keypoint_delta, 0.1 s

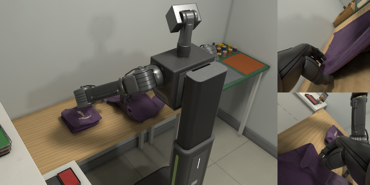R -35 1087 1370, -6 100 -3, -83 -7 -55, 0, tips 14 38 102, 19 49 105, 4 48 104, -10 44 102, -24 45 92. L -179 1158 1522, 13 92 38, -29 40 -87, 43, tips 12 -12 104, 18 -67 106, 3 -67 106, -11 -68 102, -23 -69 92. Base. Camera 1181, 2 59 81, 100 -3 0

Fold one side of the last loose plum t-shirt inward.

R500500500t501513494i499488495m500497498r500500500l500500500 L500500518498501495501498503t500500501i500501500m500500500r500500500l500501500 B500500500
